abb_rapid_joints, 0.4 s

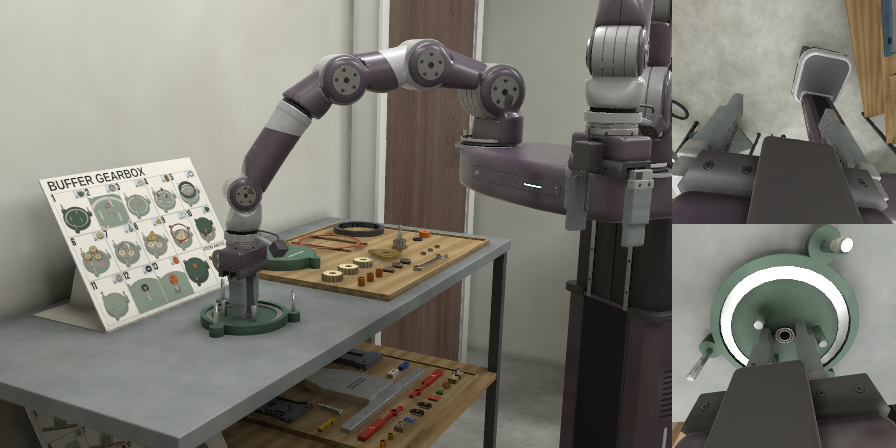R joints 7 72 16 58 0 35 43, 549 -250 23, -1 0 -100, -77 -64 1, 28. L joints 39 -1 22 132 0 27 -39, 248 341 274, 0 0 -100, 0 -100 0, 94. Torso joints 867. Base. Camera 980 1118 483, -40 -89 -20, -91 41 1
T_ROB_R: MoveAbsJ [7.1,72.1,15.5,57.8,-0.3,35.1,43.3], vmax, fine, tool0;
T_ROB_R: g_MoveTo 28.2;
T_ROB_L: MoveAbsJ [39.2,-0.9,22.2,132.0,0.0,26.7,-39.2], vmax, fine, tool0;
T_ROB_L: g_MoveTo 94.0;
Set_torso [866.5];
Set_base [0.0,0.0,0.0];

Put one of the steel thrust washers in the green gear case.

T_ROB_R: MoveAbsJ [7.4,64.9,16.9,63.2,0.2,35.0,42.7], vmax, fine, tool0;
